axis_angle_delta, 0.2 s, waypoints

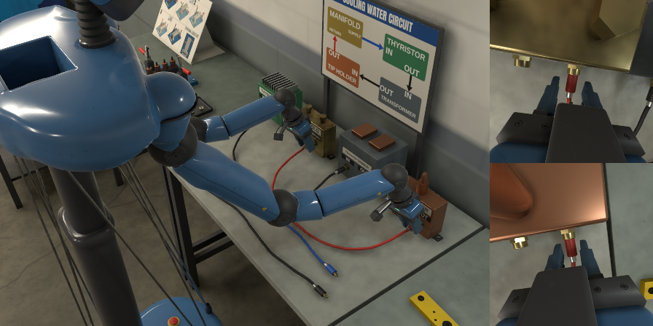R 689 -414 58, 35 -11 -93, 1 -99 12, 31. L 683 81 59, 35 -8 -93, 0 -100 9, 42. Base. Camera -262 -1134 1223, 38 68 -63, 84 -54 -6

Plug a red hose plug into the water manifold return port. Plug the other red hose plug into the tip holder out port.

right position: 0.1 0.0 0.0; gripper: 4.2
left position: 0.1 0.0 0.1
